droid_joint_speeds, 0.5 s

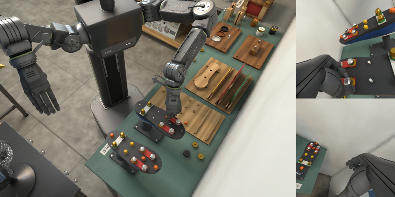R joints 6 122 24 100 -64 75 -158, 433 -368 476, 0 0 -100, 100 0 0, 81, tips 13 -10 103, 18 89 104, 3 90 105, -11 90 102, -24 88 86. L joints 113 25 -116 99 81 -45 49, 553 11 201, -2 1 -100, -85 53 3, 11, tips 13 -24 105, 13 -56 105, 6 -37 53, -8 -36 48, -19 -35 43. Torso joints 662. Base. Camera 891 -315 1015, -47 30 -83, 52 85 2

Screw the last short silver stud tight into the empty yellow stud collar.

[0.00, 0.00, 0.00, 0.00, 0.00, 0.00, 0.00, 0.00, 0.000, 0.000, 0.000, 0.000, 0.000, 0.000, 0.000, 0.000, 0.000, 0.000, 0.000, 0.000, 0.000, 0.000, 0.000, 0.12, -0.69, -0.18, -0.47, 0.48, -1.02, 1.79, 0.91, -0.001, -0.012, 0.001, 0.000, 0.012, 0.000, -0.002, 0.003, 0.018, 0.000, 0.004, 0.013, 0.001, 0.004, 0.013, 0.001, 0.000, 0.000, 0.000]
